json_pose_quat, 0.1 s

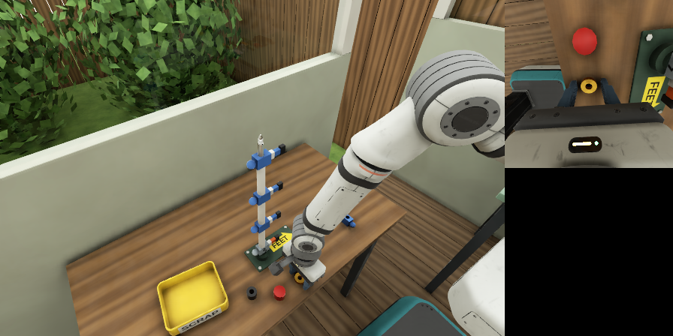R 407 371 12, 0 0 -100, 100 8 0, 45. Camera 174 643 751, 64 -37 -68, -52 -85 -3
{"arm": {"position": [0.407, 0.371, 0.012], "rotation": [0.001, 0.679, 0.734, -0.002], "gripper": 0.045}}

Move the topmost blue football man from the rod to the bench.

{"arm": {"position": [0.407, 0.370, 0.025], "gripper": 0.048}}
